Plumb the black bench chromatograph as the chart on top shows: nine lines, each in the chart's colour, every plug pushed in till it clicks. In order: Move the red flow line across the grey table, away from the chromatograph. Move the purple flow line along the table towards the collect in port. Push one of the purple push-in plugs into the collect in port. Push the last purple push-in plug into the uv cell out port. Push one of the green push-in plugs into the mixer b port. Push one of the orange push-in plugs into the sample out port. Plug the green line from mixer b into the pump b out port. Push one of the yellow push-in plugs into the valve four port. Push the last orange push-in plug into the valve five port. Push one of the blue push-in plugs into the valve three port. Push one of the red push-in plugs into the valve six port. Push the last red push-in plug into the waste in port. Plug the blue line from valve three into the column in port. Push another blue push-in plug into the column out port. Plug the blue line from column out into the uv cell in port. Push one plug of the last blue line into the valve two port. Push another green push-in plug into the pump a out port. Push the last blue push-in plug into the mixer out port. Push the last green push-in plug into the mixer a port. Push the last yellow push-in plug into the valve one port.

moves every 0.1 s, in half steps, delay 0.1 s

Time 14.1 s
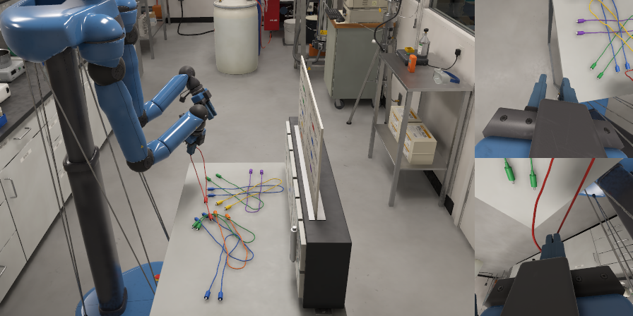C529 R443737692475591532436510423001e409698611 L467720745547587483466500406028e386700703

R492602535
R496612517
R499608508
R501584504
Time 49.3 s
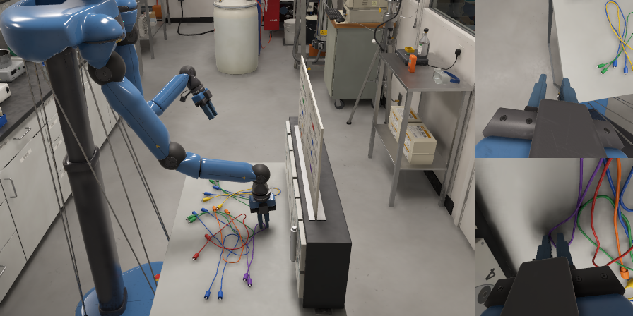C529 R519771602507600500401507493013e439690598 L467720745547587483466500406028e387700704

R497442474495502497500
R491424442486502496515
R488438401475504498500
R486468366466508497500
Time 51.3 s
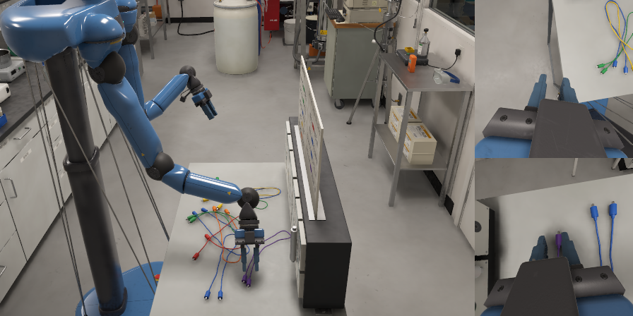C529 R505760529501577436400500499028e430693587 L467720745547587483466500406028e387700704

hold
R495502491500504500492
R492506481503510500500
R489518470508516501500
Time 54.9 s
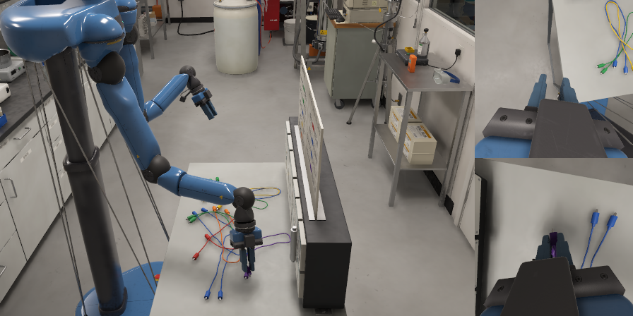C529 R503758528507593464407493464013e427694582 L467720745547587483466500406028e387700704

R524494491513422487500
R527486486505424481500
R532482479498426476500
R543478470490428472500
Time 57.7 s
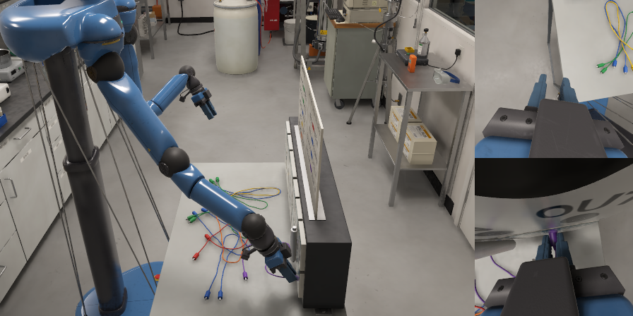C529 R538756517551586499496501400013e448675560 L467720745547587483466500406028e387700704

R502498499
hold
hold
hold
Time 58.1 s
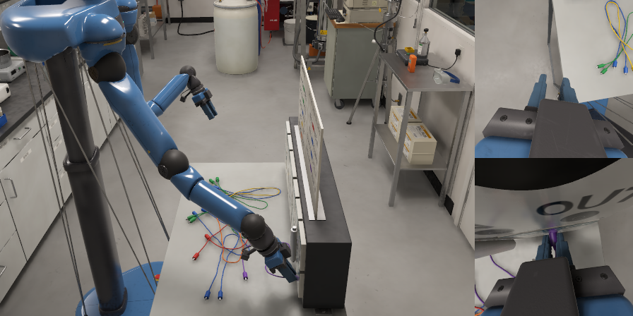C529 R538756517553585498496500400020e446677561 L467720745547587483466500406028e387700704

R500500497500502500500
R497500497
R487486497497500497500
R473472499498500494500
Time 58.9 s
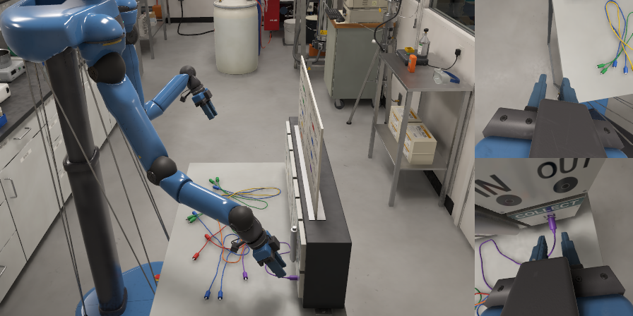C529 R527749518552585496490502401028e433688568 L467720745547587483466500406028e387700704

R429516548516572526500
R440522547512580524500
R449520542505584519500
R454518535497586513500
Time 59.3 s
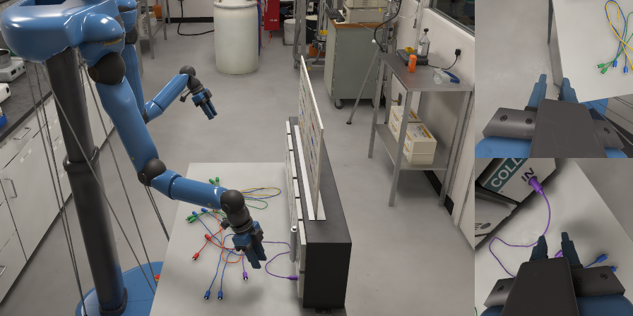C529 R511751528532594485442506418028e424694579 L467720745547587483466500406028e387700704

R460518530489582506500
R468520527484578500500
R475524520486564496500
R486528511491540495500
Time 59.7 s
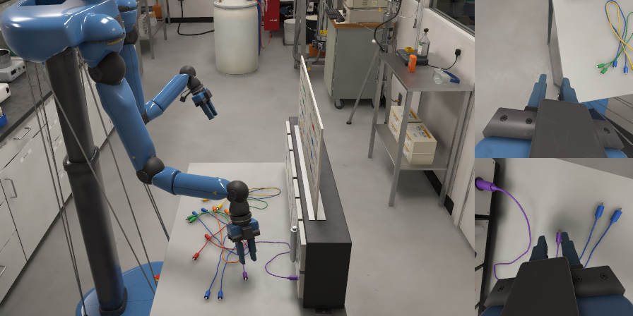C529 R502755535511593465405499468028e422696586 L467720745547587483466500406028e387700704

R495524504495520497500
R500512503
hold
hold
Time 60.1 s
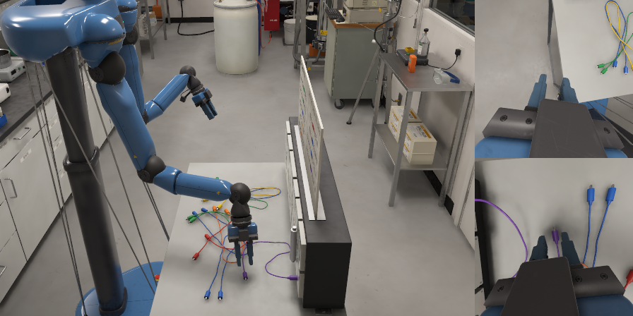C529 R500760536506591459401500488028e422696587 L467720745547587483466500406028e387700704

hold
hold
R499516498498500501500
R499532496
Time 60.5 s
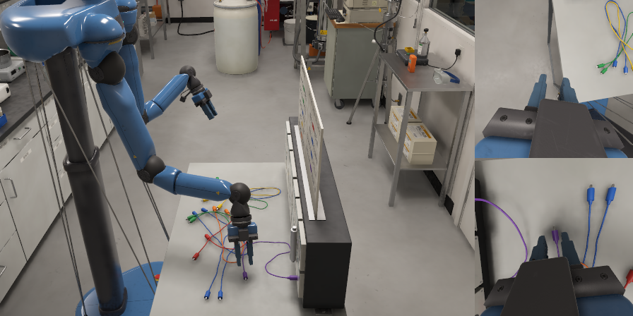C529 R500760537506591459401500488028e422696587 L467720745547587483466500406028e387700704

R499540496
R499540498
R498534501
R498524501500500500472
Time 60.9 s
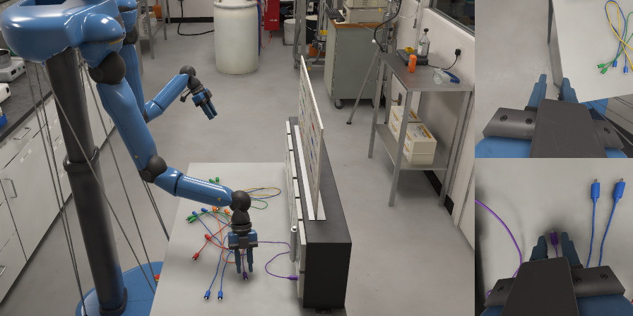C529 R500768536505591458401500488028e424696586 L467720745547587483466500406028e387700704

R500512500
hold
hold
hold
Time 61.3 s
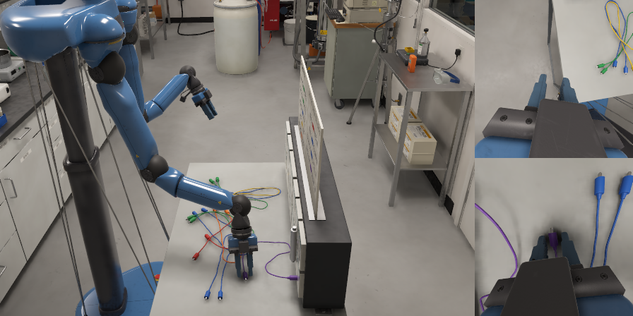C529 R500771536505591458401500488026e425695586 L467720745547587483466500406028e387700704

hold
R500496500
R500484500
R500464497
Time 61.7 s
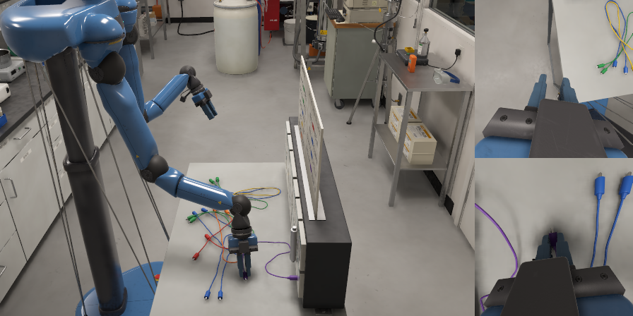C529 R500771536505591458401500488013e425695586 L467720745547587483466500406028e387700704

R501434492503490503500
R501410486507478505500
R507410474514456507500
R515420462518436509500
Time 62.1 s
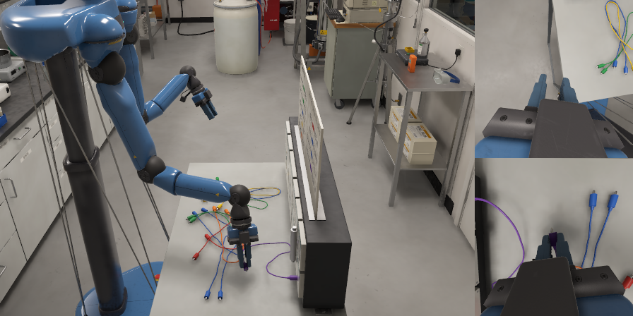C529 R501757534507592461402499479013e422696586 L467720745547587483466500406028e387700704

R523430455515424506500
R527440452510422500500
R532442451505422493500
R536442452501422492500
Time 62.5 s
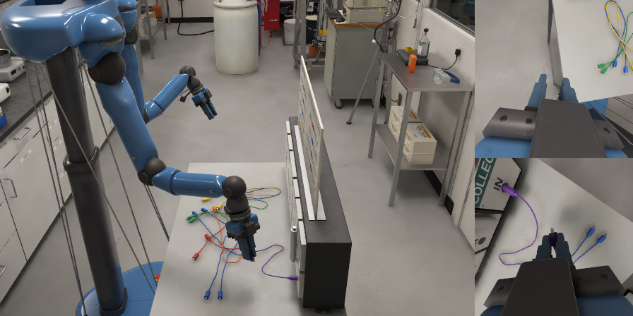C529 R505741525521595479427500431013e425694579 L467720745547587483466500406028e387700704

R546444452495422488500
R556450451490426485500
R572472462491442486500
R584496473492462491500
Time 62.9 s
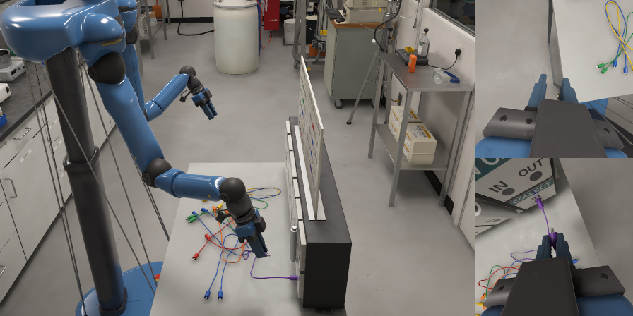C529 R515729514537593494478502402013e432688567 L467720745547587483466500406028e387700704

R568510485496482495500
R544514497
R520508502
hold
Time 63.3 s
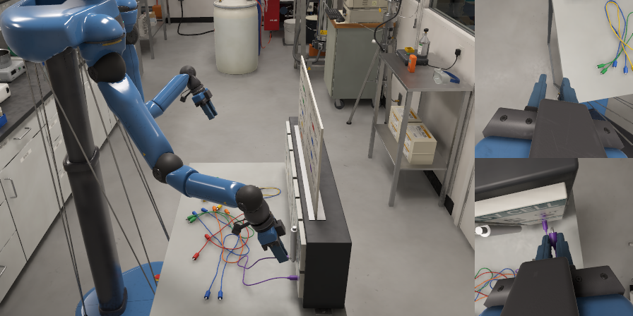C529 R530731510542591499496500400013e442679560 L468720745547587483466500406028e387700704

hold
R498500501
hold
hold
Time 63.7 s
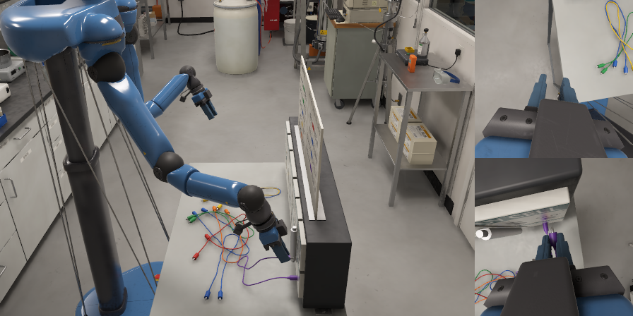C529 R530731510542591498496500400013e443679560 L467720745547587483466500406028e387700704

R507500499500498500500
R513500500
R516500500
R517500499
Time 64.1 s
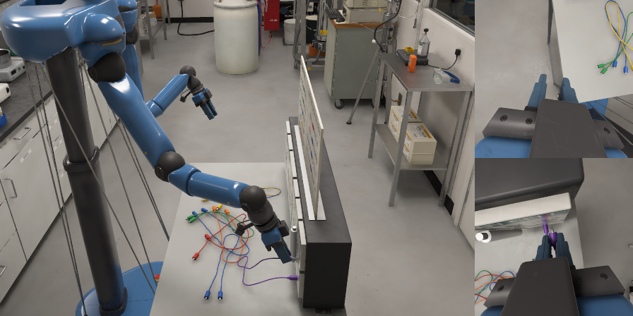C529 R532731510542591499496500400013e444678560 L467720745547587483466500406028e387700704

R520498499500500503500
R521498501
R526498500500500503500
R529498497500500503500
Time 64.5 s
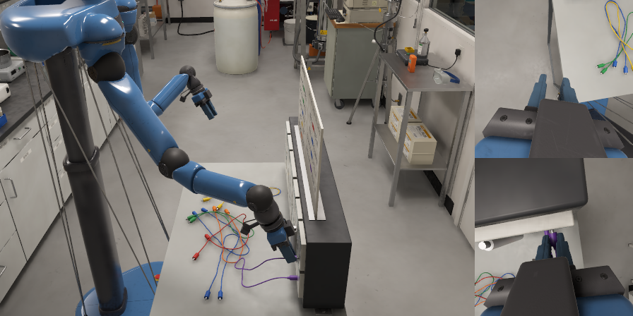C529 R536731510540592499496500400013e448674558 L467720745547587483466500406028e387700704

R526500497
R522500498
hold
hold
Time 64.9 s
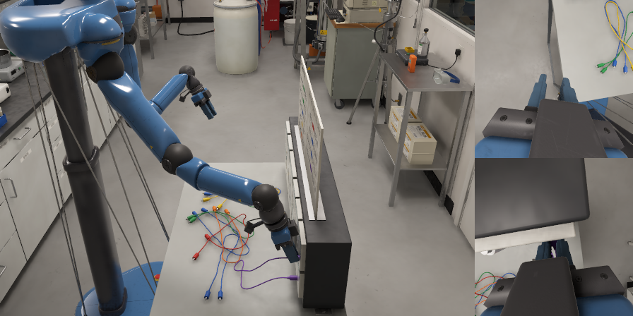C529 R537731510537593499496500400013e451671557 L467720745547587483466500406028e387700704

R509500498 L506504482501506502500
R503500497499500496514 L507508461501514502500
R503500500 L503512435503526500500
R502498499 L499516410503536500500
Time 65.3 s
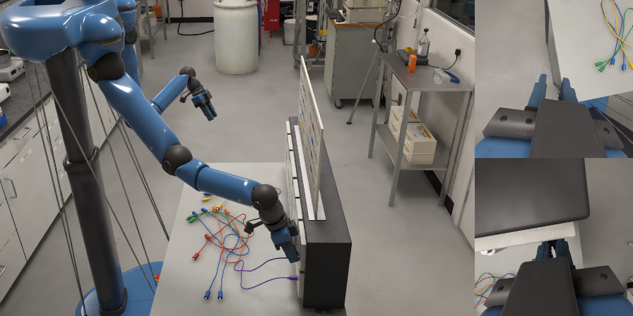C529 R537731510538593499496500400013e450672558 L467721741546587481461500408028e386700703

R490488500 L494522386501548502500
R469474500497500497500 L491524373501556502500
R441464510497498497500 L485522375503558500500
R420454522499494496500 L480520382503556500500
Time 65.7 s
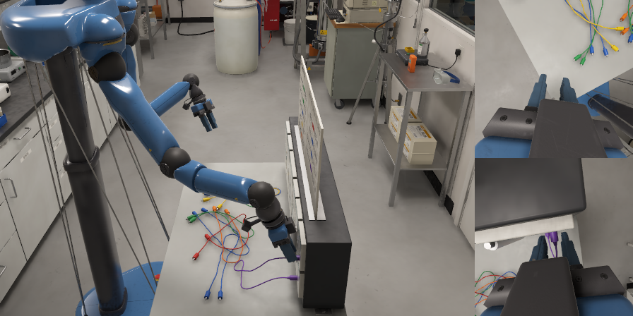C529 R534728510539592498497499400027e447676559 L467725717536588469432502427028e379700699

R410458551501486494500 L477522381501560502500
R408470589499476493500 L472526375500568500500
R412486614498470491500 L473530372502572499500
R418496624499466493500 L471532371502574499500
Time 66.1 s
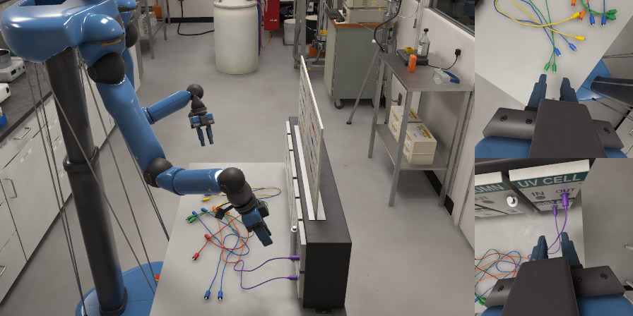C529 R515719522544590501507498400027e430689569 L462731689518589458406503466028e375700701

R419504629502464493500 L473532369499576498500
R419506629503464495500 L474534371499578498500
R420508623504466499500 L475538373499578498500
R424508612506468501500 L480540374497574500500
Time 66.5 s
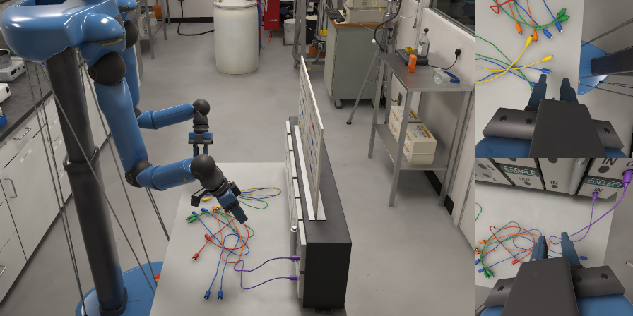C529 R497719549547587513532497405027e410699586 L456738661493590456403504523028e383700704

R439506589506474501500 L484542376496570501500
R457504561506482501500 L488548378495570504500
R475502533503490500500 L491550391498562507500
R492502512 L492550408499550508500
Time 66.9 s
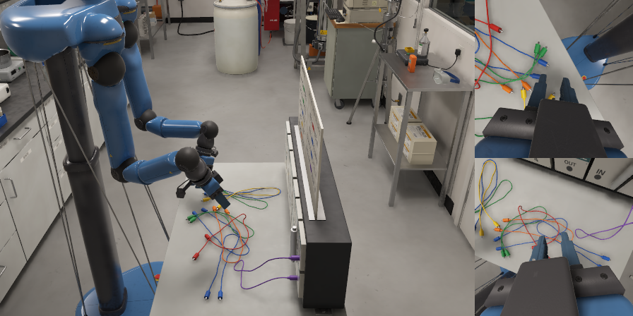C529 R483720569544587524549499413027e397700596 L451749634470589466430504572028e401699695

R498502501501498502500 L495546437501534507500
R500500500 L497536468501518504500
L498522488
L499508498500502500500
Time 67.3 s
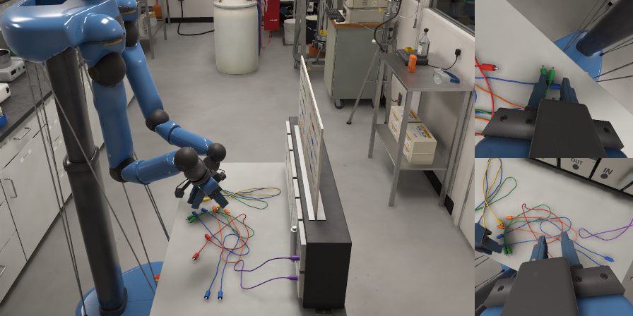C529 R483721570543587525551500414027e396700596 L450759619456587477453500588028e414693682

hold
hold
L500500497500500500492
L491502492500502500500
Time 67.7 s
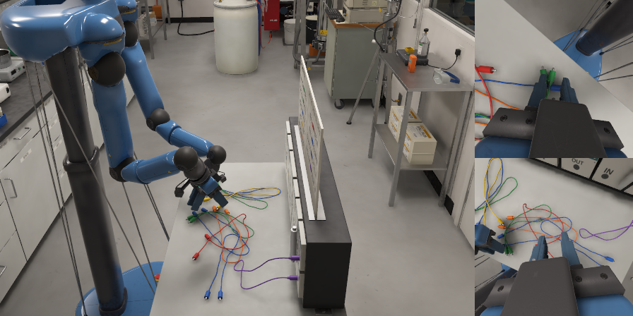C529 R482720570543587525551500414027e396700596 L450760619456587477454500589028e414693681

L479506487499504498500
L465518482499508498500
L458530480498512501500
L469534484498510501500
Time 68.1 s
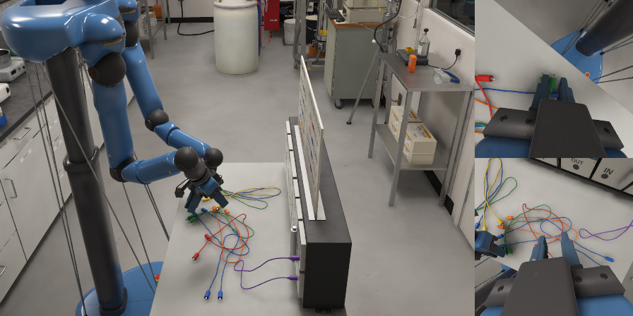C529 R483720570543587525551500414027e396700596 L445762616456587479457500590020e413693680

L485532491
L496528498500502500500
L501522502
L509510505
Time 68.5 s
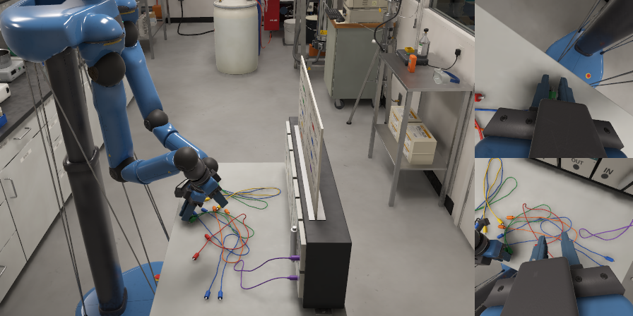C529 R482720570543587525551500414027e396700596 L441770614454586480461500592020e413692678

L519502508
L523500509
L525502511
L525504511
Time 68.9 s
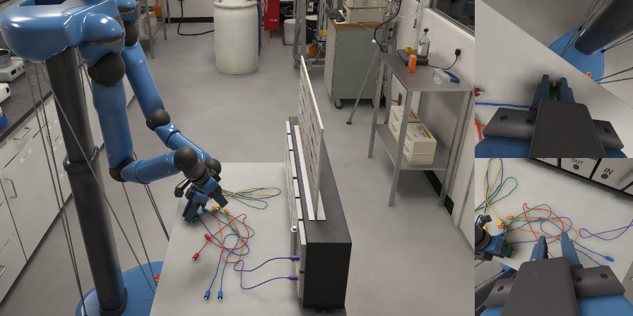C529 R482720570543587525551500414027e396700596 L444770615454586480462501592020e416691677

L522504511
L515502506
hold
L501502502
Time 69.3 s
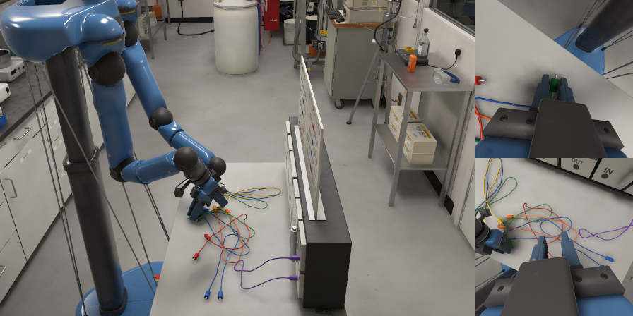C529 R482720570543587525551500414027e396700596 L448771617454586480462501592020e419690676

hold
hold
hold
hold
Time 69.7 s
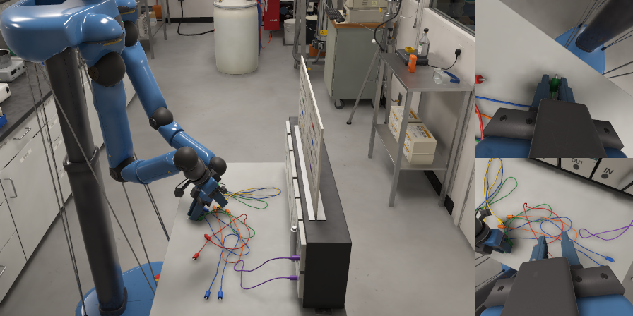C529 R482720570543587525551500414027e396700596 L448771617454586480462501592020e419690676

L505502503
L509502505
hold
hold
